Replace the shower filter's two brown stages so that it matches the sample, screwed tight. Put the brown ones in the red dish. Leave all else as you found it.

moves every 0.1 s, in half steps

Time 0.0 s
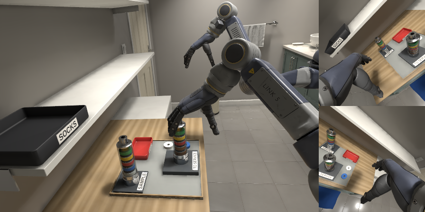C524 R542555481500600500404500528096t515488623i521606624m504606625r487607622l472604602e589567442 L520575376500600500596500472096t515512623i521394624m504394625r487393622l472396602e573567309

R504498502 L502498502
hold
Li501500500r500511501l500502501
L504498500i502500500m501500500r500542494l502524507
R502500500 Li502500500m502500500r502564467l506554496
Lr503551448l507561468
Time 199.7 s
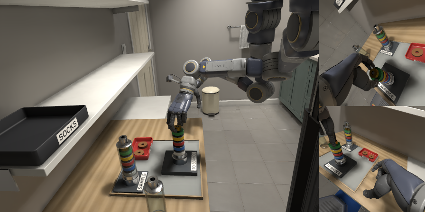C524 R531611494502591458400500494044t515506625i515587625m506544574r490540566l479539559e606587466 L510606436501600500554499584039t515480624i523426626m507427625r490459566l478460559e598550430

L500498496500390500500
L500498496500390500500e386450520
L500498496500392500500
L502498496502392500500
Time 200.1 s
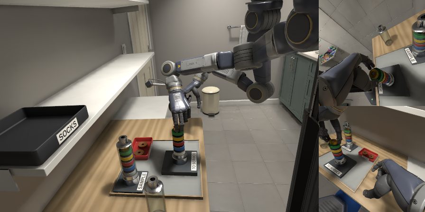C524 R531611494502591458400500494044t515506625i515587625m506544574r490540566l479539559e606587466 L510605436500600500473500596039t515480624i523426626m507427625r490459566l478460559e574540434

L502500496502402500500t500495500i500506500m500505500e406464488
L502500498502442500500t500489500m500510500
Li500506500m500505500
Lt500496500i500506500m499500500
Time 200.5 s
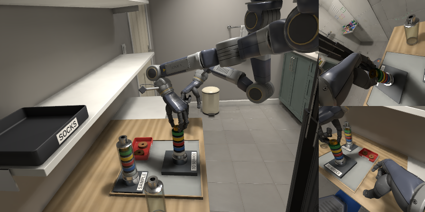C524 R531611494502591458400500494044t515506625i515587625m506544574r490540566l479539559e606587466 L510605436500600500433500574027t515474625i523432626m507432626r490459566l478460559e562535433

Lt501493498i500505499m499505498r500500499
Lt502478492i499511496m499513495r500500497l501500498
L502500498500512500500t502468487i498515494m499517493
L502500498500552500500t501474491i498511496m500513495r500500497l501500497
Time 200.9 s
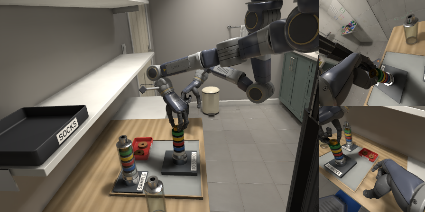C524 R531611494502591458400500494044t515506625i515587625m506544574r490540566l479539559e606587466 L510606436500600500436500577023t516472624i524435625m506433625r490459564l479460558e563535433

L504498498500590500500t501474491i498513496m500514495r500500497
L504498498500606500500t501472490i498514496m500515495r500500497l500500498e602538506
L504500498500608500500t501468487i498515495m499516494r500500497l500500498
L504500498500608502500t501467486i498516495m499517493r500500497l500500498e612544484
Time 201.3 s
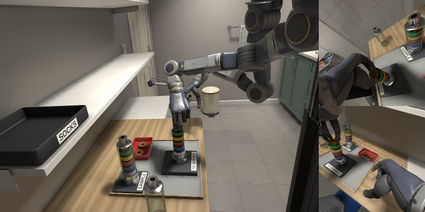C524 R531611494502591458400500494044t515506625i515587625m506544574r490540566l479539559e606587466 L510606436500600501505499600023t517472624i523435625m506434625r490460561l479460555e584544434

L504500496500610502500l500499498
L504500496500610500500t500470488i498515495m500516494r500499497l500499498e600546460
L504500496500608500500t499471489i498514495m501515494l500499498
L504502494500604502500t499473490i498513496m501514495l500499498
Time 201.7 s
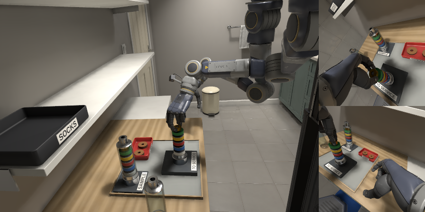C524 R531611494502591458400500494044t515506625i515587625m506544574r490540566l479539559e606587466 L510606437501600501578499563023t517472624i523435625m505434625r490459557l479459552e605553426

L504502494500600502500t498476491i499512496m500513495r499499499e542554442
L504502494500596500500t498477492m500512495l500499499
L502500494500596500500t498478493i499511497r499499499e500554448
L500500494502598502500t498479493i498510497m500512496r500498499
